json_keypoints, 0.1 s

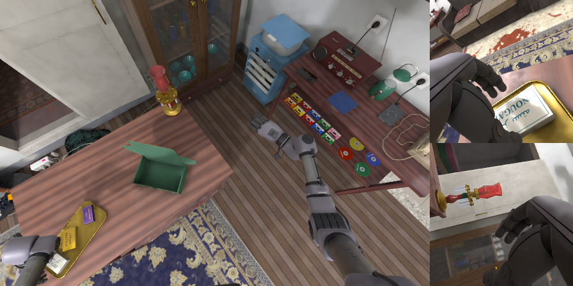R 593 -238 172, 83 23 -50, 12 81 57, 50, tips 15 14 124, 23 79 125, 5 79 125, -14 79 122, -35 80 109. L 79 720 57, 0 0 -100, 83 -56 0, 62, tips 15 -8 125, 24 -85 126, 5 -85 125, -14 -86 122, -36 -85 109. Base. Camera 216 -5 925, 36 -3 -93, -9 -100 0
{"right": {"points": [492.6, -265.1, 232.4, 588.6, -265.9, 152.4, 596.8, -209.1, 192.0], "thumb": [15.2, 14.4, 124.1], "index": [23.4, 79.0, 125.3], "middle": [5.0, 79.2, 125.1], "ring": [-13.7, 79.4, 121.8], "little": [-35.0, 80.2, 109.2]}, "left": {"points": [78.4, 720.2, 177.3, 112.7, 696.9, 57.5, 44.6, 742.9, 57.2], "thumb": [15.1, -8.1, 124.5], "index": [24.0, -85.3, 125.7], "middle": [5.0, -85.3, 125.3], "ring": [-14.2, -85.6, 121.7], "little": [-36.1, -85.4, 109.0]}, "base": [0.0, 0.0, 0.000]}

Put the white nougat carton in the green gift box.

{"right": {"points": [492.5, -265.4, 232.3, 588.5, -266.2, 152.3, 596.7, -209.5, 191.9], "thumb": [15.3, 14.3, 124.0], "index": [23.3, 79.1, 125.2], "middle": [5.0, 79.6, 125.4], "ring": [-14.0, 79.2, 121.8], "little": [-35.1, 80.2, 109.2]}, "left": {"points": [77.1, 720.2, 163.6, 111.7, 697.3, 43.8, 43.2, 742.7, 43.5], "thumb": [15.2, -8.0, 124.5], "index": [24.1, -85.1, 125.7], "middle": [5.0, -85.1, 125.3], "ring": [-14.3, -85.8, 121.7], "little": [-36.4, -85.3, 109.0]}, "base": [0.2, 0.0, 0.000]}
